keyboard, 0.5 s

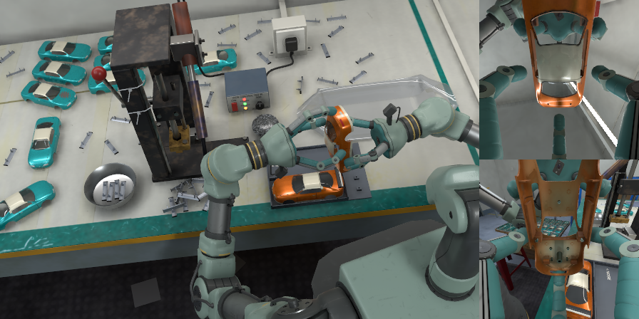R 119 1016 783, -94 6 -33, -25 51 82, 77, tips 0 -47 146, 42 24 146, -38 22 146. L 90 916 774, 95 -1 32, -28 50 82, 93, tips 0 55 146, 47 -27 146, -47 -27 146. Base. Camera 1192, -9 79 61, 99 11 0

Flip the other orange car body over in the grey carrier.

R> x15 thumb 1 1 0 index -1 -1 0 middle -1 0 0 L> d5 r1 w2 x19 thumb 0 -12 0 index -11 6 0 middle 11 6 0
